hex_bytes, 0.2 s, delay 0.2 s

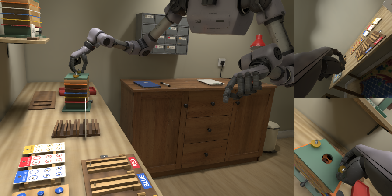R -370 205 1287, 0 100 1, -93 1 -36, 20, tips 17 29 124, 22 62 124, 5 65 125, -11 40 59, -27 38 54. L 287 177 642, -10 86 -51, 83 36 44, 0, tips 32 -78 94, 26 -110 121, 5 -40 64, -11 -38 59, -27 -36 54. Base. Camera 396, 1 26 97, 100 -5 0

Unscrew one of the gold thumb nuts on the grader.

7F57E67F981080633FF288008008008008008008008008007FE80D7E6800800800800800800800800800FFF800800800800800800800800800800800800800800800800800800
